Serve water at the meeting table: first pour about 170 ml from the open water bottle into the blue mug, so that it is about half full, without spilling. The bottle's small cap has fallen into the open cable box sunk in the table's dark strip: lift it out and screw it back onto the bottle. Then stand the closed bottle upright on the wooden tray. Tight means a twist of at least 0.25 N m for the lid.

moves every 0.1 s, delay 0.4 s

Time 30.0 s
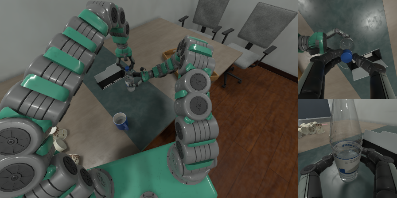C554 R469663403405526482481500598054t500464645i512535646m488535646e553591389 L467630402500600500400500490023t500520645i512482647m488479646e453551341

hold
L500500500500502500500t500489496i500507498m500510498
L499500500500512500500t500481492i500513495m500516495e504497500
L499501501500523500500t500475488i500517493m500520493e502499501
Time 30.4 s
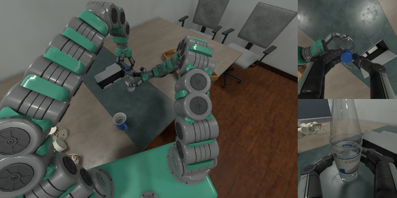C554 R469663403405526482481500598054t500464645i512535646m488535646e553591389 L467630402500600500400500505023t500520645i512482646m488479646e453551341

L500501500500527501500i500518493m500521492e498503501
L499500500500526501500e499502501
L500500501500525500500m500521492e501500501
L500500501500524500500e503498501
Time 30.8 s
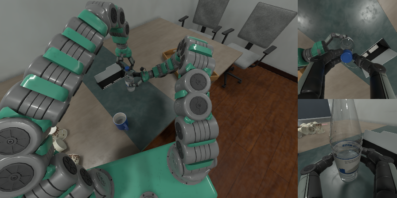C554 R469663403405526482481500598054t500464645i512535646m488535646e553591389 L467631403501600500403501524021t500519645i512482646m488479646e453551342

L500500500500523501500e500501501
L500500500500522501500e496504501
L500500501500521500500e499500501
L500500501500519500500e502498500
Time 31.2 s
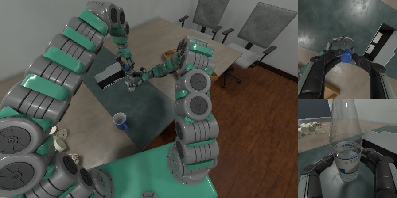C554 R469663403405526482481500598054t500464645i512535646m488535646e553591389 L467631403501600500419501559021t500519645i512483646m488480646e453551342

L500500500500511500500
hold
hold
L500500500500511500500
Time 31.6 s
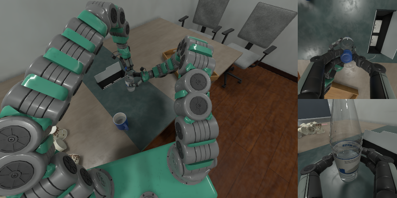C554 R469663403405526482481500598054t500464645i512535646m488535646e553591389 L467631403500600499441501581021t500519645i512483646m488479646e452551343

L500500500500519500500e496504501
L500500501501514500500e500501500
hold
L500500500
